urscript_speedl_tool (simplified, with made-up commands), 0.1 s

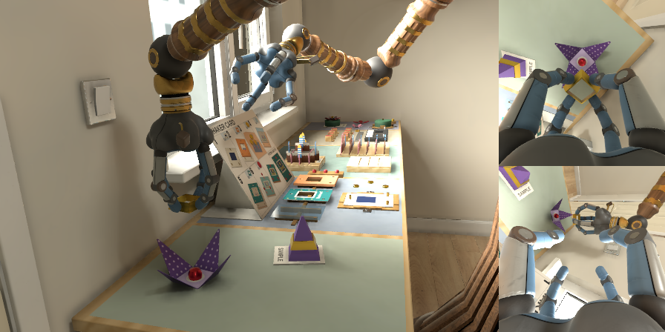R 11 82 1080, -46 47 -75, -78 -62 9, 96, tips 0 -58 179, 57 0 179, 0 58 179, -57 0 179. L -147 268 817, 0 100 0, -53 0 -85, 47, tips 0 33 178, 34 1 178, 0 -34 178, -34 0 178. Base. Camera 444, -2 25 97, 100 7 0

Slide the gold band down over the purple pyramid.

right: speedl(in_tool([-0.019, -0.022, 0.131, 0.00, 0.00, 0.00]), a=5)
right: rq_move(129)
right: set_thumb([0.000, 0.000, 0.000])
right: set_index([0.000, 0.000, 0.000])
right: set_middle([0.000, 0.000, 0.000])
right: set_ring([0.000, 0.000, 0.000])
left: speedl(in_tool([0.001, 0.026, -0.001, 0.00, 0.00, 0.00]), a=5)
left: rq_move(212)
left: set_thumb([0.000, 0.000, 0.000])
left: set_index([0.000, 0.000, 0.000])
left: set_middle([0.000, 0.000, 0.000])
left: set_ring([0.000, 0.000, 0.000])
set_base([0.000, 0.000, 0.00])
